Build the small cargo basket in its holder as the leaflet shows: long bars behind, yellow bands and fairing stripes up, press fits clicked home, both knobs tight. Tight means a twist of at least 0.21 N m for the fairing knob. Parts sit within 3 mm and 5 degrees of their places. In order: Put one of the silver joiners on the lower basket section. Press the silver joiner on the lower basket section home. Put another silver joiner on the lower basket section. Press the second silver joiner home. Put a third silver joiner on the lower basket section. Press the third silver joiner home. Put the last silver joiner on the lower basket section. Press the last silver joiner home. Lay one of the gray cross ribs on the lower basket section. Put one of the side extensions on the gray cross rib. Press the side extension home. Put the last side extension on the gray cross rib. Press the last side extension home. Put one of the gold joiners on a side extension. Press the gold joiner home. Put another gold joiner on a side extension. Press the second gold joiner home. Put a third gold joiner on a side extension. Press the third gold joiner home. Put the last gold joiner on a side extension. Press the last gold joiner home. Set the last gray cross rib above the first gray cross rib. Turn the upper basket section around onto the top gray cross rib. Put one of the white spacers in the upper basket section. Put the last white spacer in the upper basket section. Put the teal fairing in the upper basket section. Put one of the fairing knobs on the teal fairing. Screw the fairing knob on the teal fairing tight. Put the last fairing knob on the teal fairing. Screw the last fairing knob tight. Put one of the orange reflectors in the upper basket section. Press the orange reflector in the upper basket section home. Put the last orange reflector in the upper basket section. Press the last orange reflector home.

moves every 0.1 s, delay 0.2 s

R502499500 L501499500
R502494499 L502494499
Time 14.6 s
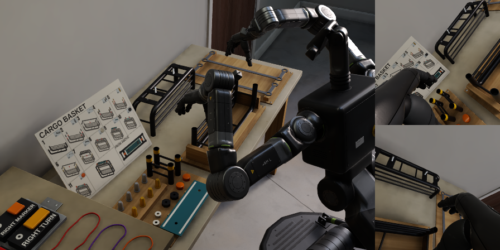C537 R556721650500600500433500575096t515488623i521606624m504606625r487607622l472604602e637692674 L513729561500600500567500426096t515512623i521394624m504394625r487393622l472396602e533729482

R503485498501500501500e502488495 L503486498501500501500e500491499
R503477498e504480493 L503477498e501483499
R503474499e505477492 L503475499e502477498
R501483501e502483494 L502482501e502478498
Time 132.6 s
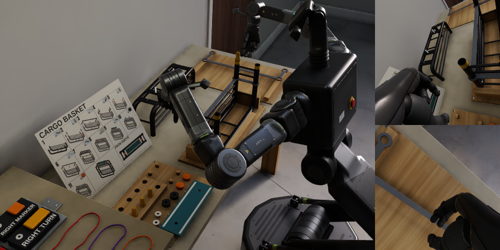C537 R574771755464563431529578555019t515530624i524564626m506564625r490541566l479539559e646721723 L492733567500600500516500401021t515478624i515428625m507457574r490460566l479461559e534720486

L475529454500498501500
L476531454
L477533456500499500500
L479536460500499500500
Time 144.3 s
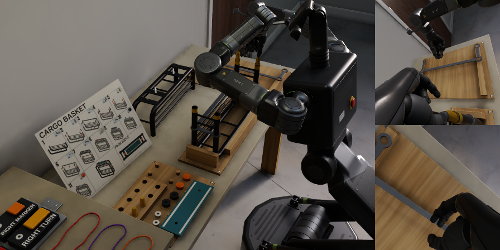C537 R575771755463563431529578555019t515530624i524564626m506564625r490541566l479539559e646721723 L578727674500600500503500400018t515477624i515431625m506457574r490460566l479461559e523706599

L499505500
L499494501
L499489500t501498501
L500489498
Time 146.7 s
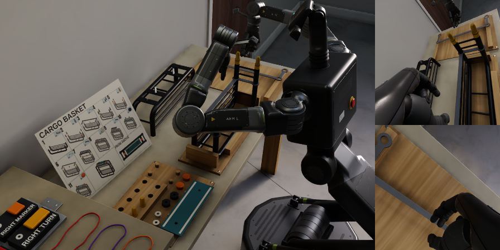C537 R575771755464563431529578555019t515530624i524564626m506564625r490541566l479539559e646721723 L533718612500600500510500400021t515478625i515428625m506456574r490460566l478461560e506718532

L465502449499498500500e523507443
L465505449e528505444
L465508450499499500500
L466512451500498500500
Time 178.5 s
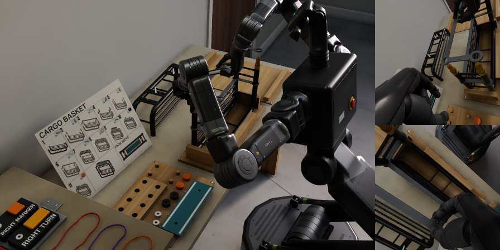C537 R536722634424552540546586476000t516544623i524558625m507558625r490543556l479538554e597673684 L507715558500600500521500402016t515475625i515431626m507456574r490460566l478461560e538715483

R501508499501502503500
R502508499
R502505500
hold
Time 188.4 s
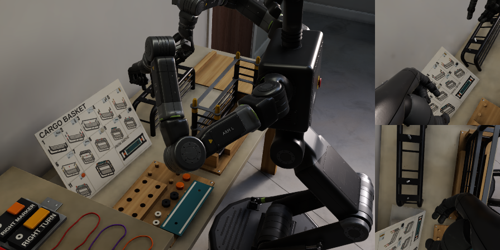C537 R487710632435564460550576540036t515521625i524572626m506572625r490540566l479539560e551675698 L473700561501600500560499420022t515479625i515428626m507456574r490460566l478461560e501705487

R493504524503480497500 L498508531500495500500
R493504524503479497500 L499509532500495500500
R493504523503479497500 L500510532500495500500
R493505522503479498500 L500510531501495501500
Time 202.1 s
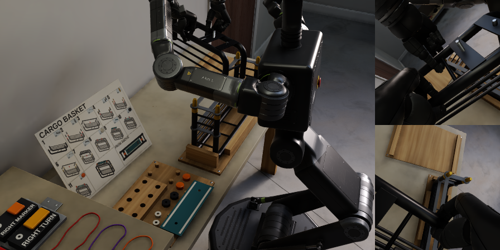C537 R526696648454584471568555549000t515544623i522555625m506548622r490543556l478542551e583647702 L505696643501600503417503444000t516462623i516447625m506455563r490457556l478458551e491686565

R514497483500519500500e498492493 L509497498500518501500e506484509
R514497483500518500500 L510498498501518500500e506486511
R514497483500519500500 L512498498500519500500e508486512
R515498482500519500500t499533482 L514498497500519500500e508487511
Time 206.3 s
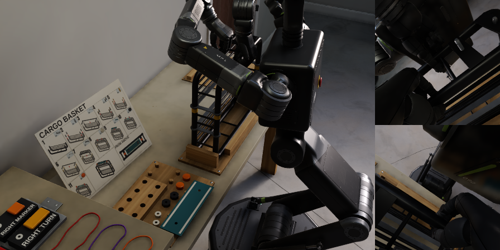C537 R550710621453583529573555460000t515543623i522554624m506547621r490543556l478542551e574632683 L537711638503600501413502549000t516459622i517448625m506455563r490457556l478458551e502671579

R502498498 L500496499
R502498498 L500496499
hold
hold
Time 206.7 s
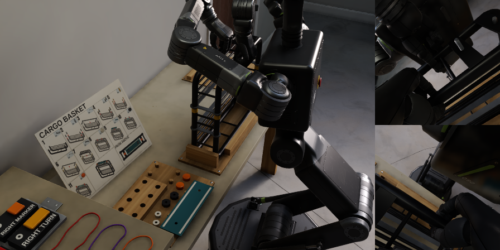C537 R550710621453583529573555459000t516545623i524555625m505547621r490543556l478542551e574632683 L537711638503600501413502549000t516459622i517448625m506455563r490457556l478458551e502671579

Rt502519491i498489496m500495497 Lt502481492i504520491
Rt499500500i500499500m500499500 Lt500499500i500501500
Rt500499500i500501500m500501500 Lt500501500i500499500
Rt499500500i499501500m500502500 Lt500501500i500499500
Rt500500499i499501499 Lt500501499i500500499
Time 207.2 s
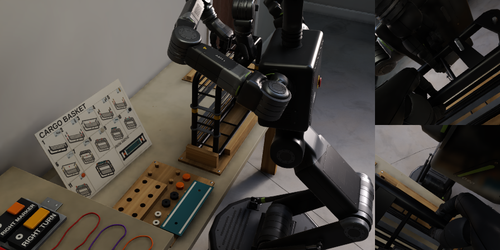C537 R550710621453583529573555460000t517542624i525556625m506547622r490543556l478542551e574632683 L537711638503600501413502549000t516462623i516445626m506455563r490457556l478458551e502671579

Rt500499499i500502500m500503500 Lt500501499i500499499
Rt499490500i500509500m500512502r500498504l500499503 Lt500510501i499490499m500502503r500501504l501502502
Rt499481500i500514500m500521502r500499503 Lt499519502i499482499m500502505l500501503
Rt499478501i500517501m500523503r500498507l501498506 Lm500501507r500502507l501502505
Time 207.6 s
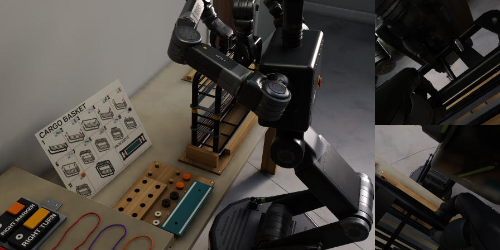C537 R550710621453583529573555460000t517540623i524558625m506551622r490543556l478542551e574632682 L536711638502600501413502549000t516464622i516443625m507455563r490457556l478458551e502671579

Rt499486501i500510501m500515502r500499504l500499504 Lt499508501i499492500l500501503
Ri500504500l500500503 Lt500500501i500499501m500499506r500500503
Rt500499500r500500502l500500502 Lt500498500m500499505r500500502l500500502
Lm499499506r500500502
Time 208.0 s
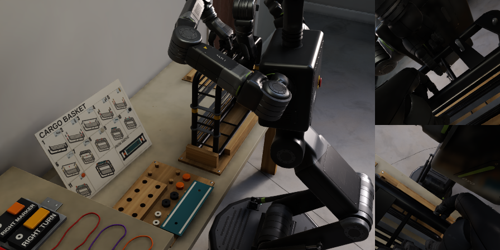C537 R550710621453583529573555460042t515518624i524575626m506575625r490541562l478540557e574632683 L537710638503600501413502549023t515480624i515427625m507457570r490460563l478460556e502671579

Rr500500502 Lm499499504r500500502
Rr500500502l501500501 L501495499m499499505r500500502l500500502
L501485499m500499505e504491500
L500470499500499500500e507484501
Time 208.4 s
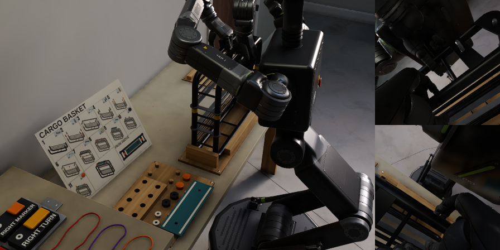C537 R550710621453583529573555460041t515519624i524575625m506575625r490541564l478540558e574632683 L536710638503600501413502549021t515478624i515427626m506457572r490459565l478460558e502670579

Rr500500501l500499501 L499456498500497500500m500500499l501501501e510476500
L495452492500493501500m500500498
R501499498 L488460481499486501500
L482474472500481500500
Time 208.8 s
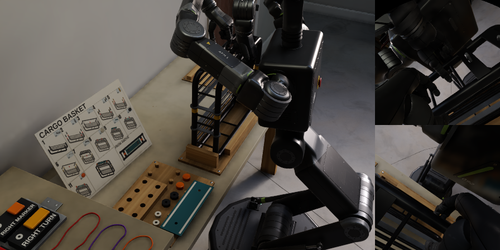C537 R550710621453583529573555460041t515519624i524575625m506575625r490540566l479539560e574632683 L536695637502600501411502546022t515478624i515427626m506456575r490460566l479461560e505662578

L481487470500479500500e480493456
L482495472500479500500e483494456
L484498473499479500500e486495456
R502497500498500499500 L484498474499479500500
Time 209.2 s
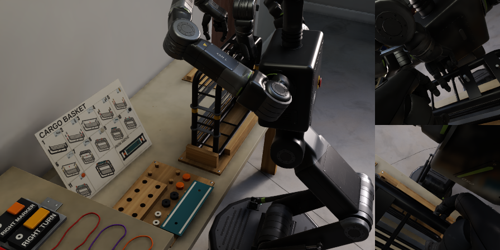C537 R550710621453583529573555460041t515519624i524575625m506575625r490540566l479539560e574632682 L528689627501600501402501520022t515478624i515427626m506456574r490460566l479461560e498659562

R503492498497500496500 L484498474500479500500e487505458
R505485497495499492500 L484498473500480500500e488509458
R507480496492499488500 L483498471500479500500e491508456
R504475498491499487500 L483497471500479500500e496503455
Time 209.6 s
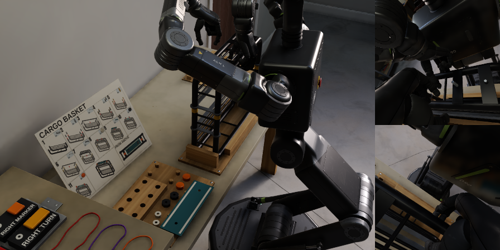C537 R551707620457587525576550459041t515519624i524575625m506575625r490540566l479539560e574634685 L522688617501600501400501491022t515478624i515428626m506456574r490460566l479461560e493660545

R500470502492499487500 L483498471500479500500
R492468513496499492500 L484498471499480500500
R483468528499498498500 L483498470499480500500
R480474542502497505500 L484498470500479501500e508501455
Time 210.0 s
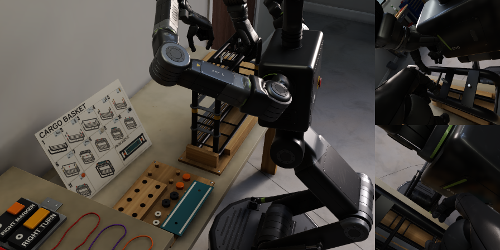C537 R551696621471595515583533455041t515519624i524575625m506575625r490540566l479539560e574639691 L515688605501600501407501463022t515478624i515428626m506456574r490460566l479461560e492661527

R482485551504497509500 L485498471500479501500e510502456
R486494557505496511500 L486498471500480500500e512502458
R487498559505495512500 L485498471500480500500
R487499559506495512500e530522525 L485499470499479500500
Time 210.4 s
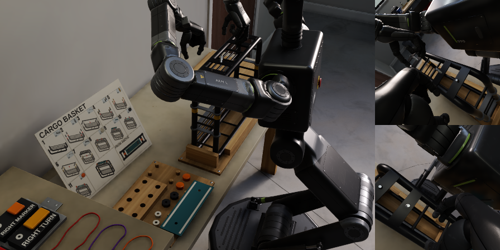C537 R544689640462591516582541460041t515519624i524575625m506575625r490540566l479539560e583645701 L508687594500600501421501438022t515478624i515428626m506456574r490460566l479461560e496663509

R486501559506495512500e530524523 L485499469499479500500
R485503558506495513500 L486499469500479500500
R484506558506495513500 L487499469500479501500
R483509557506496513500 L487499470499480501500
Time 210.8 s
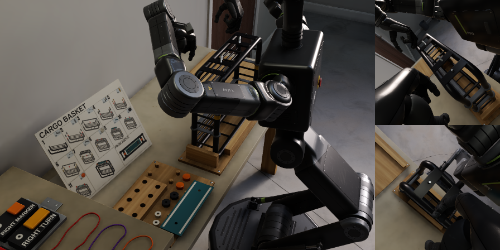C537 R538690664447583518577556469041t515519624i524575625m506575625r490540566l479539560e594655710 L501687582501600500442501419022t515478624i515428626m506456574r490460566l479461560e502665494

R481511558506496513500 L486499469499480500500
R480513556506495512500 L486499468500479500500e522508471
R480515553505495512500 L486500467500479500500
R483514545505496511500 L486500466500479500500
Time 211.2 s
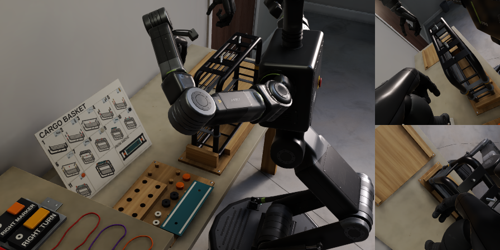C537 R530694686433571520568570478041t515519624i524575625m506575625r490540566l479539560e604668717 L496687570500600500467500406022t515478624i515428626m506456574r490460566l479461560e509669482

R486512536504497509500 L486500465500479500500
R491507522503498506500e509507501 L486500465499480500500
R495503510 L486500465499480500500
L485500465500479500500
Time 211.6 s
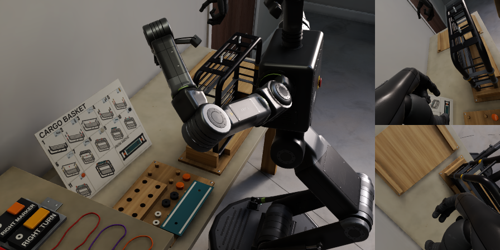C537 R524698700425563519561578484041t515519624i524575625m506575625r490540566l479539560e609674718 L491688558500600500492500400022t515478624i515428626m506456574r490460566l479461560e516673474

L485500465500479501500
L485499465500480501500
L486499467499480500500
L488500471499482500500
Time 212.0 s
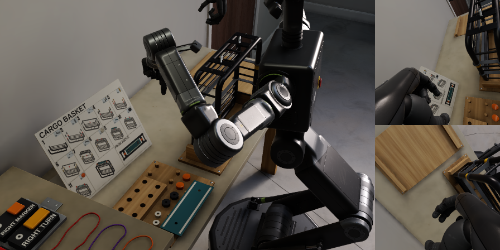C537 R524698702424561520559579484041t515519624i524575625m506575625r490540566l479539560e610675719 L485688544500600501521501402022t515478624i515428626m506456574r490460566l479461560e523679467

L491500478499487500500
L494500486500492500500
L497499494500496500500
hold
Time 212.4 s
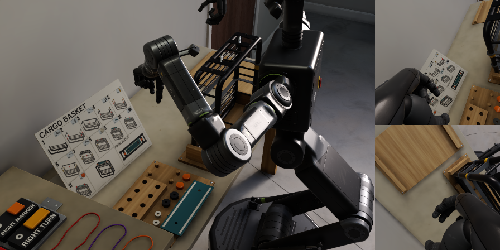C537 R524698702423561520559579485041t515519624i524575625m506575625r490540566l479539560e610675719 L480688533500600500542500409022t515478624i515428626m506456574r490460566l479461560e528684462

hold
hold
hold
hold
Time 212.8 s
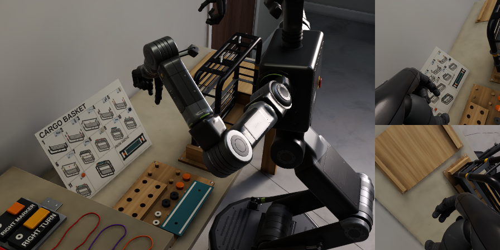C537 R524698702424561520559579485041t515519624i524575625m506575625r490540566l479539560e610675719 L480688532500600500543500410022t515478624i515428626m506456574r490460566l479461560e529684462

R499500501 L500500502
hold
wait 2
B499500499
B493496493
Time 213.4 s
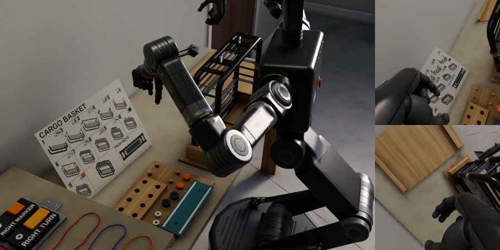C537 R523699702424561520559579485041t515519624i524575625m506575625r490540566l479539560e610675719 L480688533500600500543500410022t515478624i515428626m506456574r490460566l479461560e528684463

B480489481
B466482467
B456478457
B449475451
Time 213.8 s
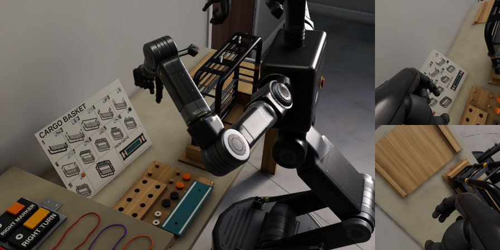C537 R536699706425562524559578482041t515519624i524575625m506575625r490540566l479539560e626675719 L484689540501600500539500408022t515478624i515428626m506456574r490460566l479461560e531684467

R502499500 B448474451
B453476455
B463481464
B475487476
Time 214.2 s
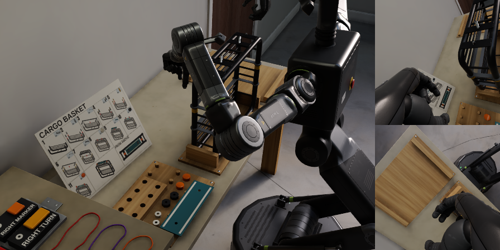C537 R581698715428561534555579473041t515519624i524575625m506575625r490540566l479539560e668675715 L505687558500600500525500403022t515478624i515428626m506456574r490460566l479461560e538684479

B489495489
hold
hold
hold
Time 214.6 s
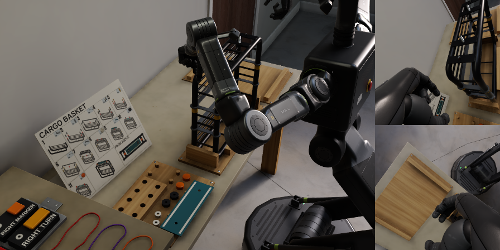C537 R593698717430561537554579471041t515519624i524575625m506575625r490540566l479539560e680675712 L511688562500600500521500402022t515478624i515428626m506456574r490460566l479461560e541684483

hold
hold
hold
hold
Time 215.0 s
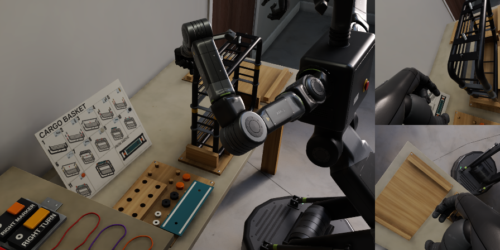C537 R592699717430561537554579471041t515519624i524575625m506575625r490540566l479539560e680675712 L510688562500600500521500402022t515478624i515428626m506456574r490460566l479461560e541684483

hold
L496507495500502500500
L494515488500505500500
L490527479500509500500
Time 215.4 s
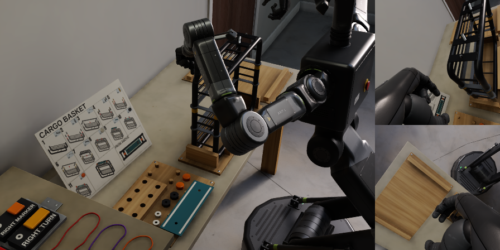C537 R592699717430561537554579471041t515519624i524575625m506575625r490540566l479539560e680675712 L509689562500600500520500402022t515478624i515428626m506456574r490460566l479461560e541685482

L486535472500512500500
L483541468500513500500
L482543467500514500500
L482543466500514500500
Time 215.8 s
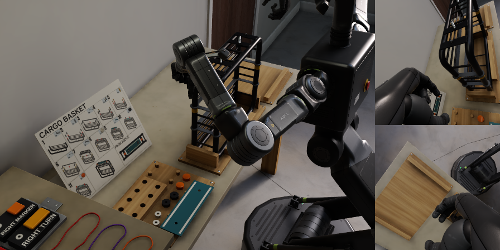C537 R592699717430561537554579471041t515519624i524575625m506575625r490540566l479539560e680675712 L504702552500600500506500400022t515478624i515428626m506456574r490460566l479461560e546692478

L482544466500515500500
L483543467500514500500
L483544466499515500500
L483543467499514500500
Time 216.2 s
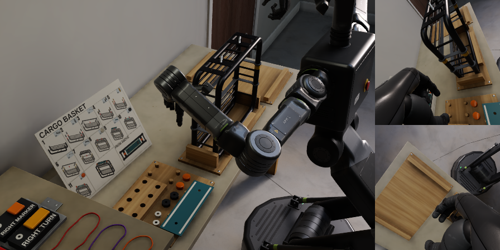C537 R592698717430561537554579471041t515519624i524575625m506575625r490540566l479539560e680675712 L497719538500600501486501401022t515478624i515428626m506456574r490460566l479461560e550695475

L482543467500515501500
L482543467500514501500
L482543467500515501500
L482543467499515500500
